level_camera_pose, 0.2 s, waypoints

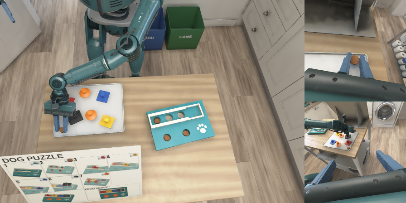R -582 634 595, 47 51 -72, -84 0 -55, 110. L -333 837 229, -7 69 -72, -100 0 9, 22. Base. Camera 876, 6 91 40, 100 -7 0
R354658399547551428416500445110 L417709307493569428400500509022 B500500500

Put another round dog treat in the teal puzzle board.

R355658399 L425702308493569428400500509000 B500499500
